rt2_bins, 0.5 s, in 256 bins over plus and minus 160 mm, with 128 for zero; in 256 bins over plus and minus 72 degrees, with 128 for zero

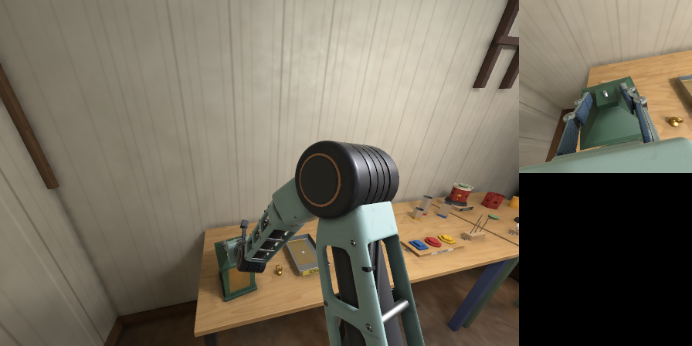R 576 240 246, 79 30 -54, 36 -93 1, 64. Base. Camera 13 135 783, 93 0 -37, 0 -100 0

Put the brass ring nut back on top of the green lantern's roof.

0 124 100 168 120 134 132 165 128 128 128
